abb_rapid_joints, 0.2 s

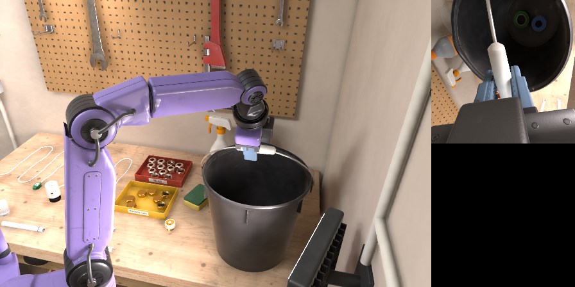R joints 14 -7 6 88 23 70 33, 524 -2 366, 33 33 -89, -63 -63 -46, 23. Camera 98 -539 796, 45 73 -52, 85 -52 0
MoveAbsJ [14.0,-6.9,5.8,87.6,22.9,70.5,33.3], vmax, fine, tool0;
g_MoveTo 23.4;

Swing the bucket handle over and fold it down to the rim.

MoveAbsJ [13.2,-6.8,6.4,86.2,21.3,71.2,35.0], vmax, fine, tool0;
g_MoveTo 23.8;
